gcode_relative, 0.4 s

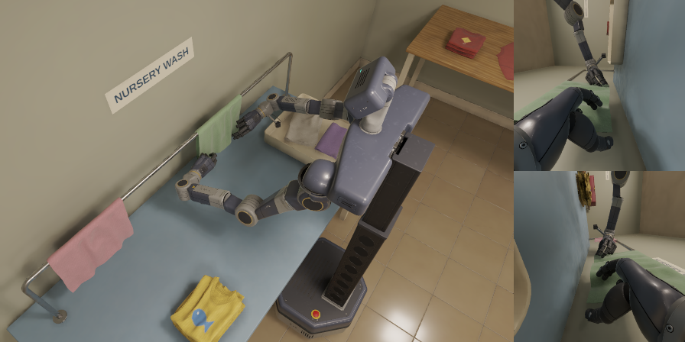R 646 -136 902, 63 50 -59, -35 86 37, 68, tips 15 5 124, 24 88 126, 6 89 125, -10 41 66, -21 39 59. L 653 106 911, 65 -54 -55, 41 84 -34, 64, tips 15 -8 124, 24 -86 125, 7 -87 125, -10 -40 66, -21 -39 60. Base. Camera -111 870 2218, 33 -52 -79, -83 -56 3

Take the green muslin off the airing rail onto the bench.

T1 G91 G1 X0.5 Y-0.4 Z-0.9 A0.1 B0.1 C5.3 S59.0
T1 M100 (thumb) 0.0 6.2 0.0
T1 M100 (index) -0.1 -2.2 0.0
T1 M100 (middle) 0.0 -5.2 0.0
T2 G91 G1 X0.2 Y-0.3 Z-0.7 A0.0 B0.1 C-5.8 S53.7
T2 M100 (thumb) 0.0 -5.2 0.0
T2 M100 (index) 0.0 5.1 0.0
T2 M100 (middle) 0.0 4.1 0.5
